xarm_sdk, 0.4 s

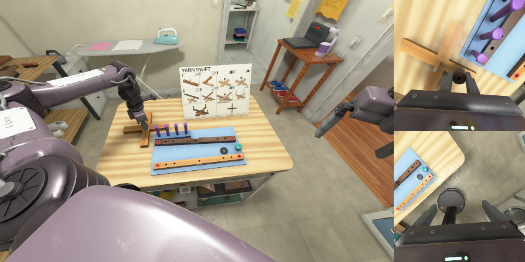R 454 -189 375, 0 0 -100, 0 -100 0, 110. L 416 503 100, 0 -1 -100, -54 -84 1, 29. Base. Head 28 51. Camera 122 38 642, 56 30 -78, 47 -88 0
right.set_servo_cartesian([453.6, -188.8, 375.5, 180.0, 0.1, 0.0])
right.set_gripper_position(850)
left.set_servo_cartesian([416.3, 503.3, 100.1, 179.5, -0.2, -32.7])
left.set_gripper_position(222)
base.move(0.0, 0.0, 0.0)
head.move(28.2, 50.6)

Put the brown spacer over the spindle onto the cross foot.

right.set_servo_cartesian([453.8, -188.4, 375.5, 180.0, 0.1, 0.0])
left.set_servo_cartesian([451.2, 550.9, 113.1, 179.8, 0.0, -39.9])
left.set_gripper_position(3)
base.move(0.0, -0.1, 0.0)
